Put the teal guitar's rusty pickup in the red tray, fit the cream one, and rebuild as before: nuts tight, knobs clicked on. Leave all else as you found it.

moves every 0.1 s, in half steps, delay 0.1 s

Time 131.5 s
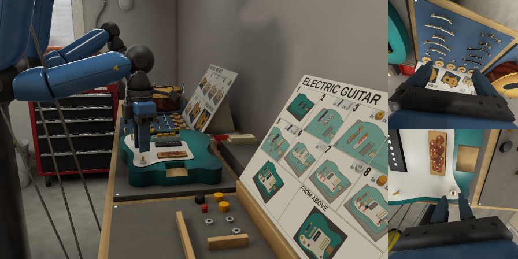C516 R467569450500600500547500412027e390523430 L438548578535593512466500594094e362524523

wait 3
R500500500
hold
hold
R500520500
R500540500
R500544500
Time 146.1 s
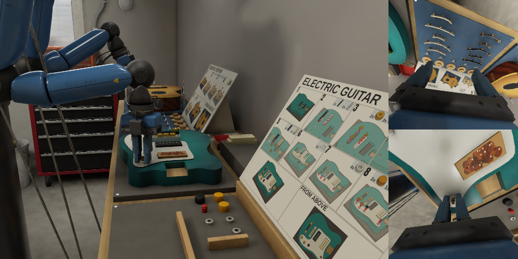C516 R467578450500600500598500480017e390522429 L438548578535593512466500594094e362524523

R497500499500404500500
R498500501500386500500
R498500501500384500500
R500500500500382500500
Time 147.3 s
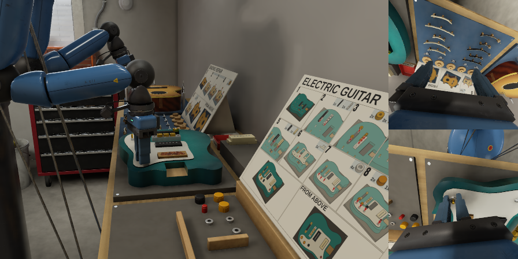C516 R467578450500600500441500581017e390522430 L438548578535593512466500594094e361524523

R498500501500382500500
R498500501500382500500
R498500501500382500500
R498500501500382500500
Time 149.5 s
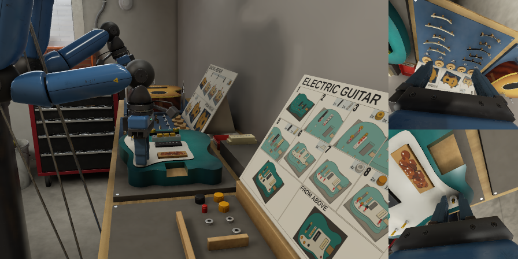C516 R467578450500600500488500401027e390522429 L438548578535593512466500594094e361524523

R500498500500616500500
R500500500500618500500
R500500500500618500500
R500500500500618500500
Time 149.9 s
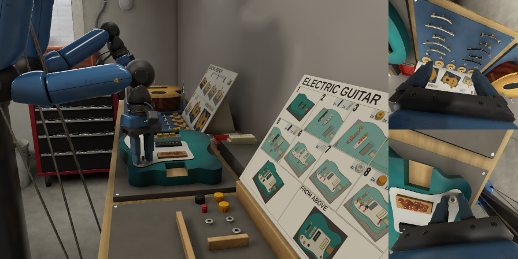C516 R467578450500600500415500447027e390522429 L438548578535593512466500594094e362524523

R500500500500618500500
R500500500500618500500
R500500500500616500500
R500500500500616500500
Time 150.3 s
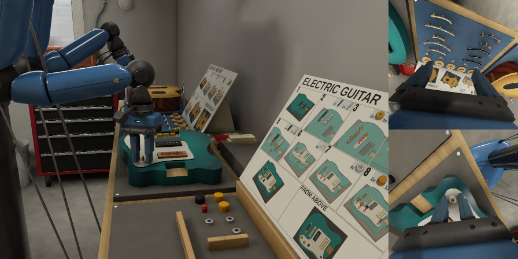C516 R467578450500600500406500533027e390522430 L438548578535593512466500594094e362524523

R500500500500618500500
R500498500500618500500
R500498500500618500500
R500500500500616500500
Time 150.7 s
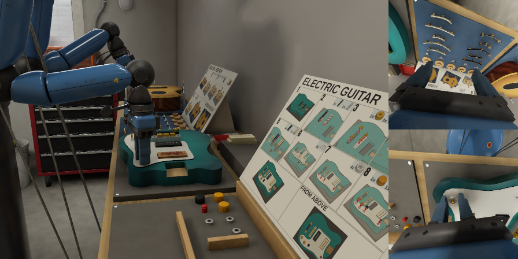C516 R467578450500600500467500594027e390522429 L438548578535593512466500594094e362524523

R500500500500618500500
R500500500500618500500
R500500500500618500500
R500500500500618500500
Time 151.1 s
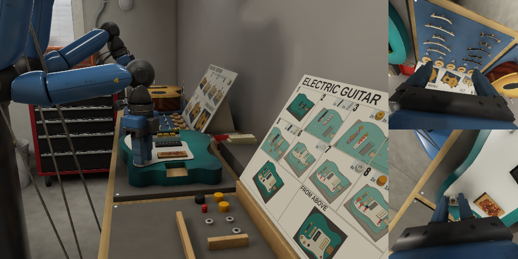C516 R467578450500600500553500585027e390522429 L438548578535593512466500594094e362523523

R500500500500616500500
R500500500500618500500
R500498500500618500500
R500498500500590500481
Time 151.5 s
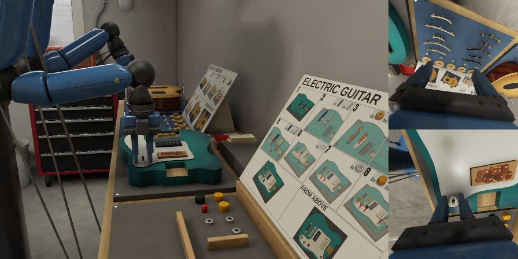C516 R467578450500600500599500511027e390522430 L438548578535593512466500594094e361524523

R500500500500542500500
hold
hold
R497500499500500500500
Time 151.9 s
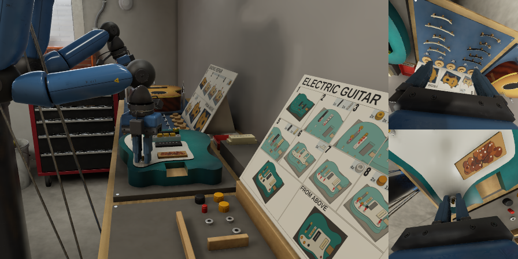C516 R467578450500600500598500481016e390523430 L438548578535593512466500594094e362524523

hold
R498500501500474500500
R498500501500426500500
R498500501500392500500
R497500499500382500500
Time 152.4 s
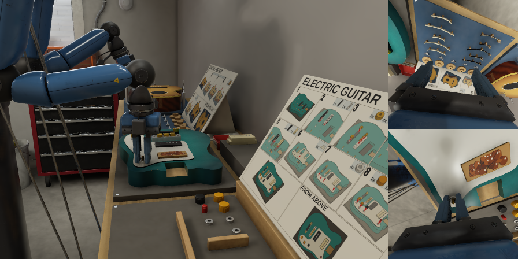C516 R467578450500600500600500507016e390522429 L438548578535593512466500594094e362523523

R500500500500384500500
R500500500500384500500
R500500500500382500500
R500500500501382502500
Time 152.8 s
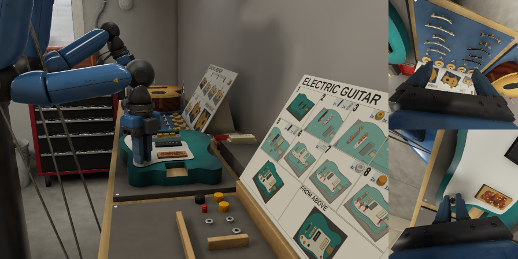C516 R467578450501600500557500582016e389522429 L438548578535593512466500594094e362523523

R500500500501382502500
R500500500500382500500
R500500500500382500500
R500500500500384500500
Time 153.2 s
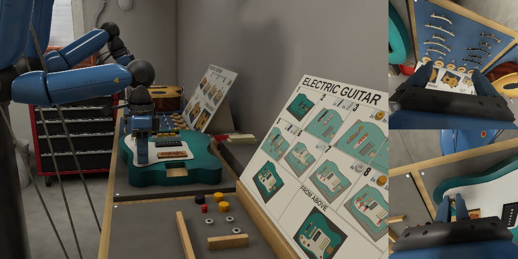C516 R467578450500600500471500596016e390522430 L438548578535593512466500594094e361523523

R498500501500382500500
R498500501500382500500
R498500501500382500500
R498500501500382500500
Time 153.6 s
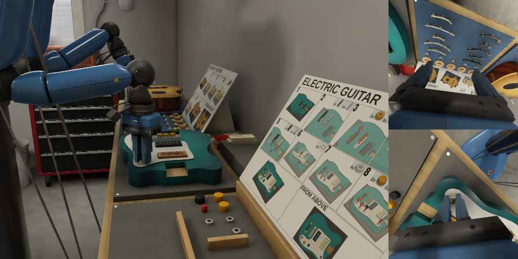C516 R467578450500600500407500537016e390522429 L438548578535593512466500594094e362523523

R498500501500382500500
R498498501501382502500
R498498501501382502500
R498500501500382500500
